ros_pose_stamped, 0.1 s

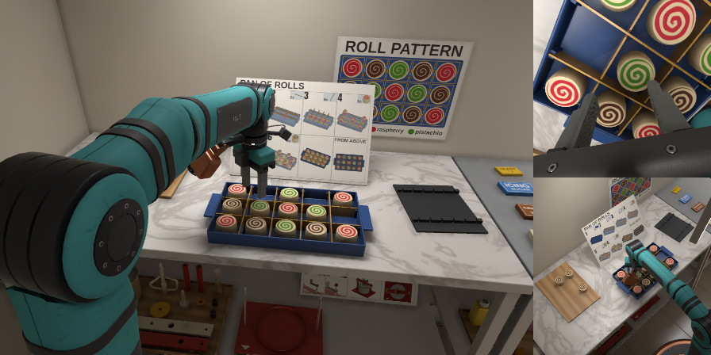R 637 -134 89, 0 -1 -100, -74 -67 1, 55. Base. Camera -149 -205 599, 85 4 -52, 6 -100 2
pose: {position: {x: 0.6369, y: -0.1339, z: 0.0890}, orientation: {x: 0.914, y: -0.406, z: 0.000, w: 0.006}}
gripper: {position: 0.0548}
base: {forward: 0.0000, left: 0.0000, turn_left: 0.000}

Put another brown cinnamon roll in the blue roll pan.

pose: {position: {x: 0.6719, y: -0.0769, z: 0.0857}, orientation: {x: 0.914, y: -0.405, z: 0.001, w: 0.002}}
base: {forward: 0.0000, left: -0.0001, turn_left: 0.000}
